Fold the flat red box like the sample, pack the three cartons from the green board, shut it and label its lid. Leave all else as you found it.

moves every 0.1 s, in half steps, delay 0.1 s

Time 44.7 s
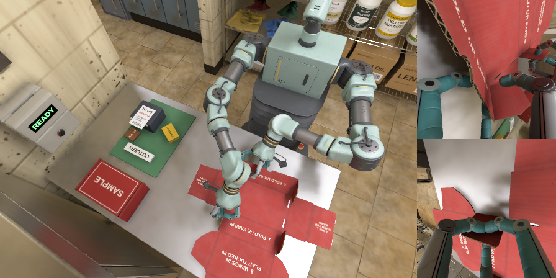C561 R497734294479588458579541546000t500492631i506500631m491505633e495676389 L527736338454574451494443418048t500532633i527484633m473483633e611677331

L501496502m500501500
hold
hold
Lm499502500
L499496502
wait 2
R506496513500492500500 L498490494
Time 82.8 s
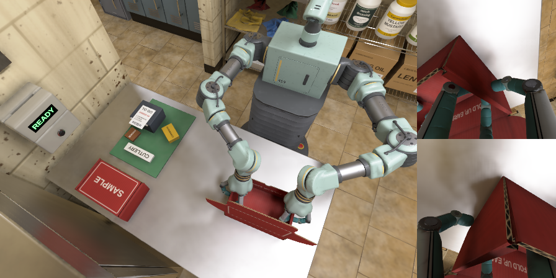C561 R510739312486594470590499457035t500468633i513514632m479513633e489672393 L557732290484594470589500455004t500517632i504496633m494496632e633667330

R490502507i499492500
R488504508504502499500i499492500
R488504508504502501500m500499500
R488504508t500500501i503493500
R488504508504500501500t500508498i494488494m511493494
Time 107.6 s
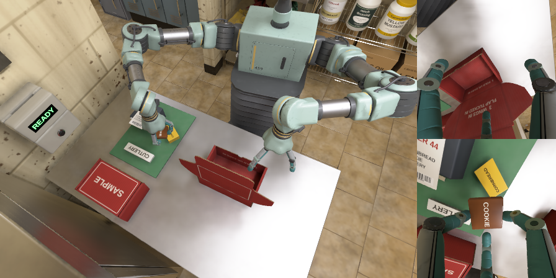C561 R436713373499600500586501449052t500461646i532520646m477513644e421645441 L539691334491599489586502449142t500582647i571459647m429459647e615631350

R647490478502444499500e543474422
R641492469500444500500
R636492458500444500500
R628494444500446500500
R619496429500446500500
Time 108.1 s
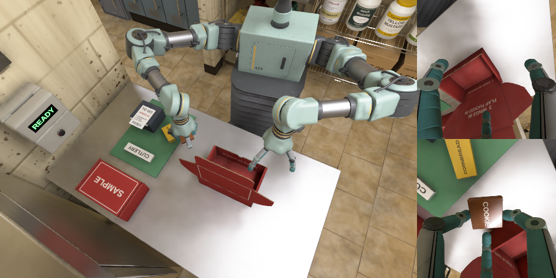C561 R465712366499600500599501486053t500461646i533520646m477513644e429640426 L539691334491599489586502449142t500582647i571459647m429459647e615631350

R612500417499446498500
R608500410499446498500
R605500406499446498500
R601502409500450500500
R582520427500458500500
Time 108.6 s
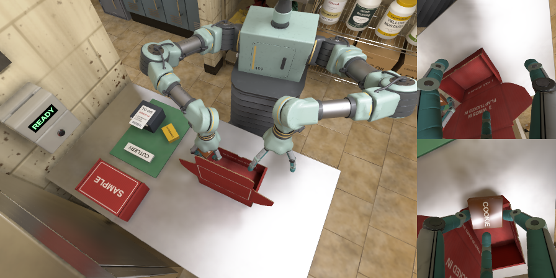C561 R488712349500600500597500525053t500461646i533520646m477513644e446640404 L539691333491599489586502449142t500582647i571459647m429459647e615631350

R558542448498470501500
R532564472
R511580489
R502588499
R499588502
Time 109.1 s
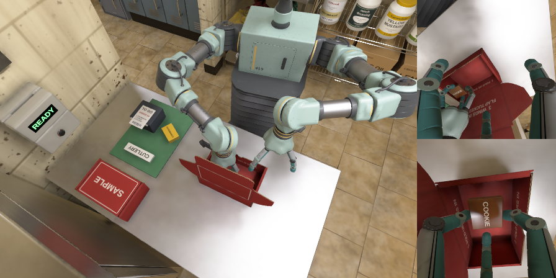C561 R499721338500600500590500544053t500461646i533520646m477513644e458646393 L540691333491599489586502449142t500582647i571459647m429459647e615631350

R501578502
R501564502
R501548502500500500500
R501534504
R499520504
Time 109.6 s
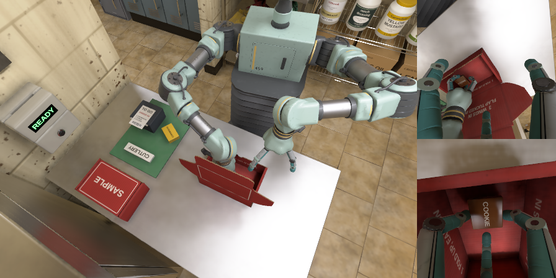C561 R499737338500600500590500544053t500461646i533520646m477513644e458656391 L540691333491599489586502449142t500582647i571459647m429459647e615631350

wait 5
Ri491488496
R499498502
hold
hold
Rt500505499i496494499
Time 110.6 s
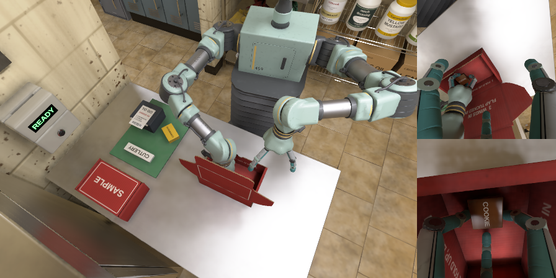C561 R499740338500600500590500544053t500461646i533520646m477513644e457658391 L540691333491599489586502449142t500582647i571459647m429459647e615631350

R499496502t500499500i500500501
Rt500498500i501501500m499501500
Rt500498500i502501500m497502500
Rt500497500i503501499m496502500
Rt500493500i507503500m488507502
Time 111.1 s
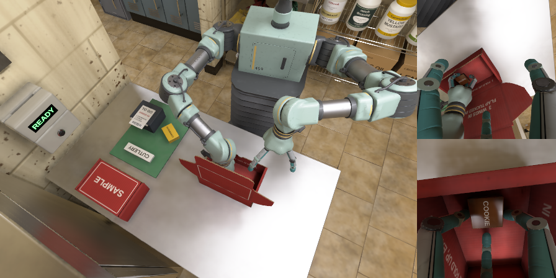C561 R499740338500600500590500544058t500458646i536522647m476514644e457658391 L540691334491599489586502449142t500582647i571459647m429459647e615631350

Rt500493500m486508502
Rt500497500i503501500m488507502
Rm493504501
Rm496502501
hold
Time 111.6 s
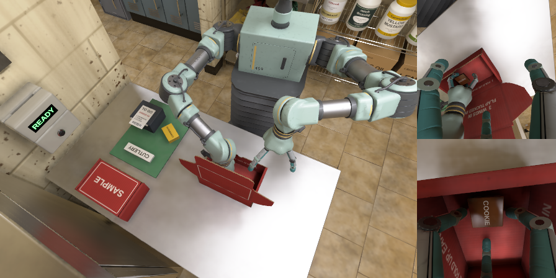C561 R499740338500600500590500544077t500453646i541524646m461523646e457658391 L540691334491599489586502449142t500582647i571459647m429459647e615631350

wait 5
R501486504t500496500i504502500m496502500 L512502507
R501470504 L528508511
R501440504i503502500 L557516519501500498500
R501416504 L585526528503500497500
R501394504 L607532534505500496500
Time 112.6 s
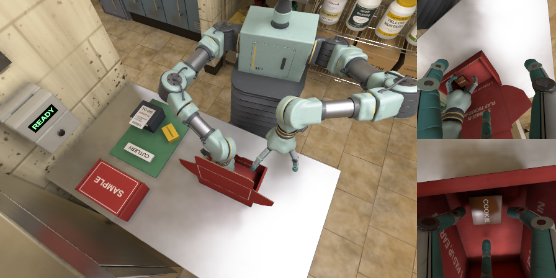C561 R499737338500600500590500544085t500449646i544525646m456525647e457656391 L543692335491599489586502449142t500582647i571459647m429459647e619632350

R496388509 L619538540505500496500
R479404529499506498500 L621540541505500495500
R455426554498510499500 L621540541505500495500
R431452581498518499500e422464571 L621540541505500495500
R413468597497520497500e408474588 L620538541505500495500
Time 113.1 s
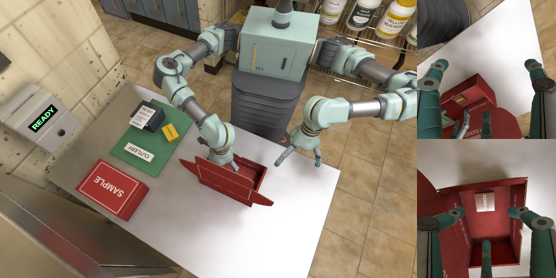C561 R496717341500600499591500542086t500449646i544525646m456525647e453643397 L567700341494599492586501449142t500582647i571459647m429459647e640637354

R403480606497522497500 L620540543505500495500
R398488605497522497500 L620538541505500495500
R395492600497522497500 L617538540505500495500
R391496595497524497500 L610536536505500495500
R385498588499524496500 L587528530
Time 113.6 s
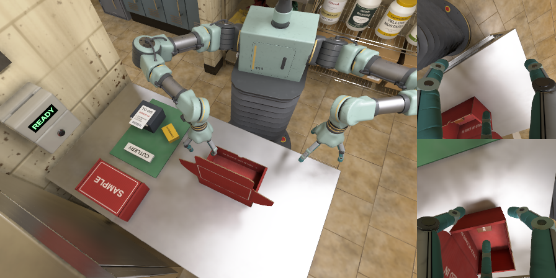C561 R477713361502600496596499528086t500449646i544525646m456525647e433640418 L592708349497600495586500449142t500582647i571459647m429459647e663645364

R380502585499524498500 L562520522
R380508583499522498500 L535510513501500498500
R381518581497522497500
R390530576497522497500
R400540567497520497500e470540600
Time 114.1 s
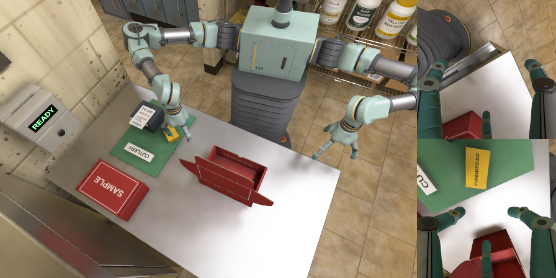C561 R454714379503600494599497512086t500449646i544525646m456525647e420645445 L605713353498600497586500449142t500582647i571459647m429459647e674650372

R423538553499516498500 Le495492497
R446528538500512500500
R471514523
hold
R497500503
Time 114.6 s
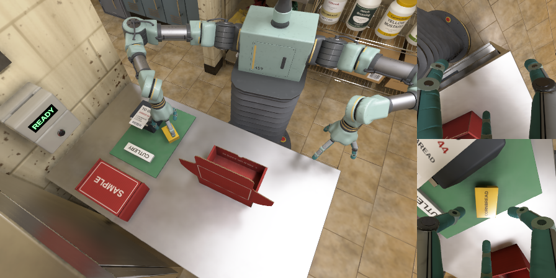C561 R438721389504600492600496501086t500449646i544525646m456525647e415652460 L605713353499600497586499449142t500582647i571459647m429459647e673650372

hold
hold
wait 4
R502506501
R502518501
R504536501499500498500
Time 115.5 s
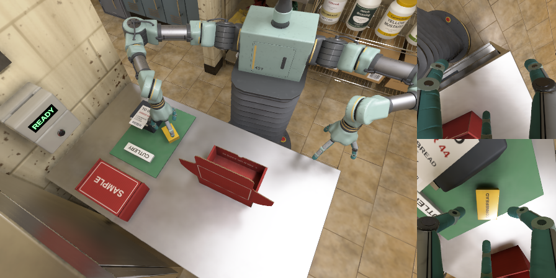C561 R438722389504600492600496500086t500449646i544525646m456525647e415652461 L605713353499600497586499449142t500582647i571459647m429459647e673650372

R504552501 L499496502
R504560501
R502558501
R501548502 L501498502
R501538502
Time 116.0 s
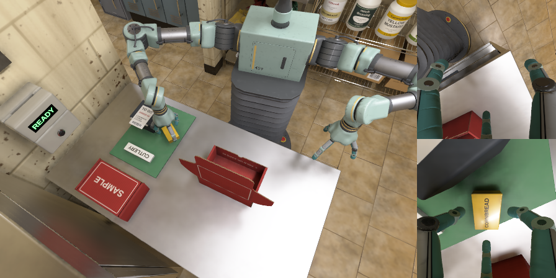C561 R439733389505600492600495500086t500449646i544525646m456525647e415656459 L604713353499600497586499449142t500582647i571459647m429459647e673649372

R501522502
hold
hold
hold
Rt500504500i496498500m504498500
Rt500512500i490494500m510494500
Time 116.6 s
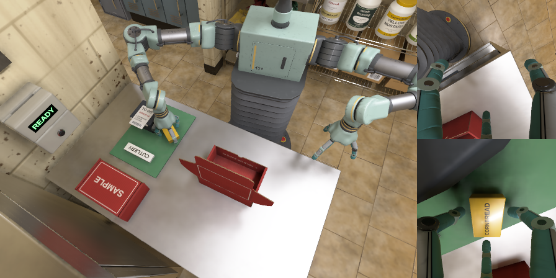C561 R438737389505600492600495500085t500449646i544525646m456525647e415658458 L604713353499600497586499449142t500582647i571459647m429459647e673649372

Rt500512500i490494500m510494500
Rt500512500i490494500m510494500
Rt500512500i490494500m511494500
Rt500499500i501500500m507496500
Rt500502499i496497499m504498499
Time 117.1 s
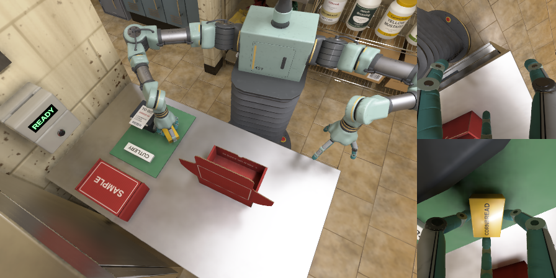C561 R438737389505600492600495500061t500463647i534520647m467519648e415658458 L604713353499600497586499449142t500582647i571459647m429459647e673649372

Rt500506498i491494497m508495497
Rt500510497i487492496m509495496
hold
Rt500509498
hold
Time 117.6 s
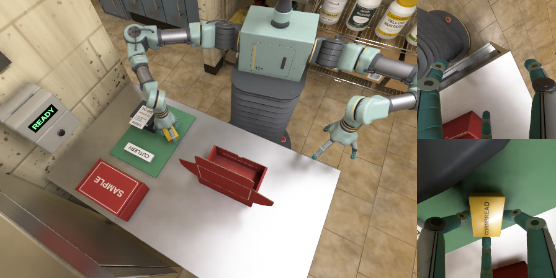C561 R438737389505600492600495500058t500463646i533520646m469518646e415658458 L604713353499600497586499449142t500582647i571459647m429459647e673649372

hold
R502478501i489492497
R502456501
R502426499
R506406498
R522402488500496500500
R542412472500490500500e514450461
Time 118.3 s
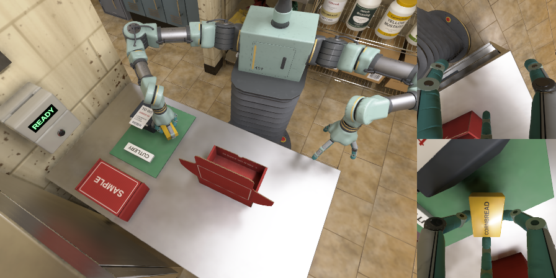C561 R439728389505600492600495500058t500463646i533520646m469518646e415655460 L604713353499600497586499449142t500582647i571459647m429459647e673649372

R570434452500484500500
R591452433500480500500
R607468422500478500500
R616476418500476500500i490491497
R618482417500474500500
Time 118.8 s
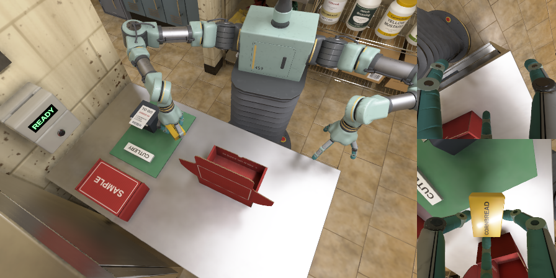C561 R452715378505600493599495511058t500463646i533519646m469518646e419646446 L604713353499600497586499449142t500582647i571459647m429459647e673649372

R617488420500474500500e563478377
R615494420500476500500e571480381
R615496420498476501500
R614498418498476499500
R615498420498476499500
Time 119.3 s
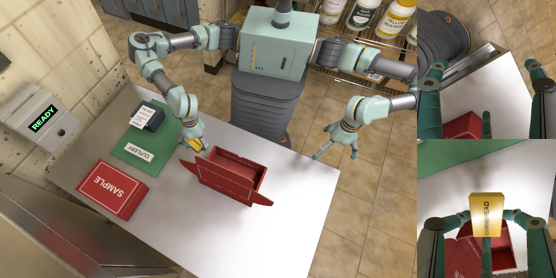C561 R475713361506600494596496528058t500462646i534519646m469518646e431641421 L605713353499600497586499449142t500582647i571459647m429459647e673649372

R612498419499476498500
R613498421500476500500m507495499
R613498421500476500500
R611500421498476501500
R601508430498478499500
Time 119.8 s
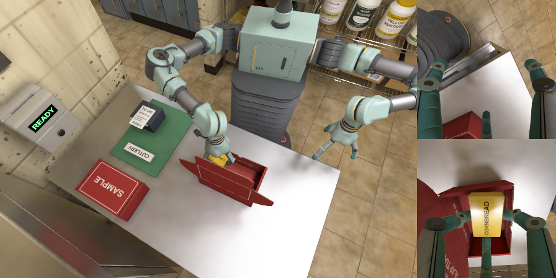C561 R498713343507600496590496544058t500462646i534519646m469518646e450641400 L605713353499600497586499449142t500582647i571459647m429459647e673649372

R585520441498482499500
R556544462498488499500
R528566480
R509582495
R500586500
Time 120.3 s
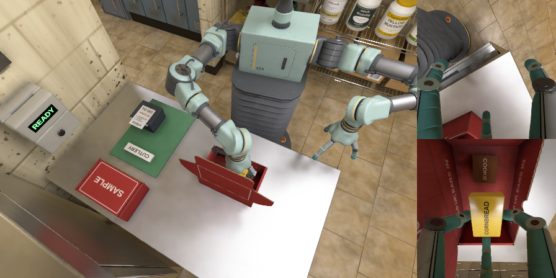C561 R514719331508600496584495554058t500462646i534519646m469518646e466647388 L605713353499600497586499449142t500582647i571459647m429459647e673649372

R499576502
R499564502
R499546504i489491497m506496498
R499534504
R499520504
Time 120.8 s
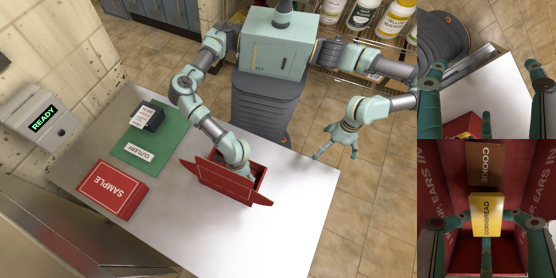C561 R515734331508600496584496554058t500462646i534519646m469518646e466657386 L605713353499600497586499449142t500582647i571459647m429459647e673649372

hold
hold
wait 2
Rt500505499i494496499m503498499
Rt500499500i499500500m501500500
Rt500498500i501501500m499501500
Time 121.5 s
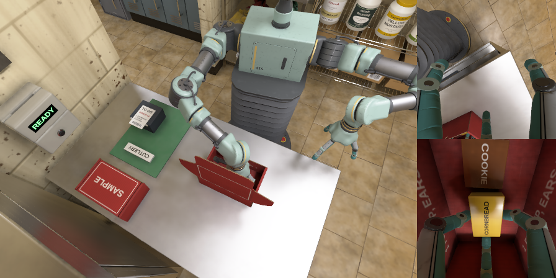C561 R515737331508600495584496554059t500462646i534519646m469518646e466659386 L605713353499600497586499449142t500582647i571459647m429459647e673649372

Rt500497500i503501500m498501500
Rt500497500i503501500m496502500
Rt500495500i505503500m493504500
Ri503502500
hold
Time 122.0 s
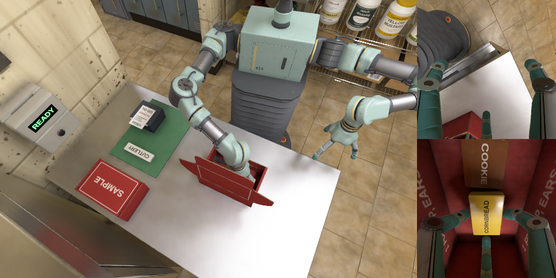C561 R515737331508600495584496554068t500457647i537521647m465520646e466659386 L605713353499600497586499449142t500582647i571459647m429459647e673649372

hold
Rm499501500
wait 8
R497498503
hold
hold
R499484504t500499500i501501500m499501500
R499468504
R499436502
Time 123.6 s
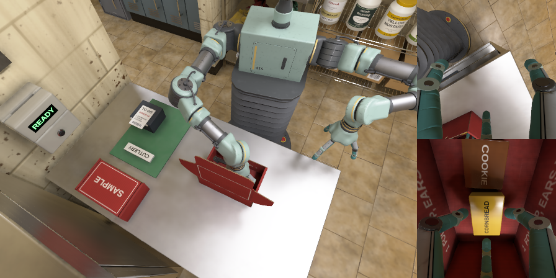C561 R515737331508600495584496554075t500454647i539522647m461523646e466659386 L605713353499600497586499449142t500582647i571459647m429459647e673649372

R497410505
R490394509
R478396519500502500500
R451420541502508501500
R422448563502512501500
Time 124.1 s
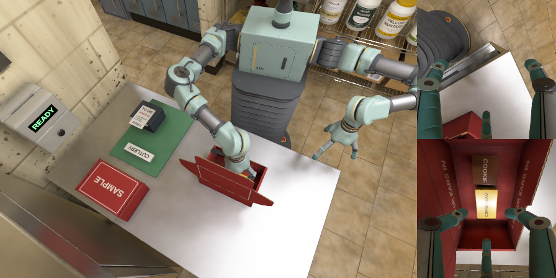C561 R513719332508600495584496554076t500454646i540523647m460523646e464648389 L605713353499600497586499449142t500582647i571459647m429459647e673649372

R396472581502516501500
R384484590502518501500
R381488593502518501500
R381490593504518501500e407486592
R380490592505518503500
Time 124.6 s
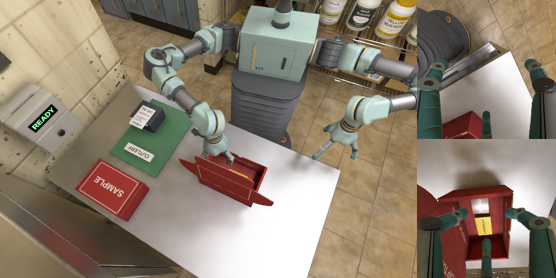C561 R492714349506600496590496544076t500454646i540523647m460523646e446642403 L604713353499600497586499449142t500582647i571459647m429459647e673649372

R380492590505518503500
R374492579503518503500
R371494565502518501500
R365496544502518501500
R361498528503518503500
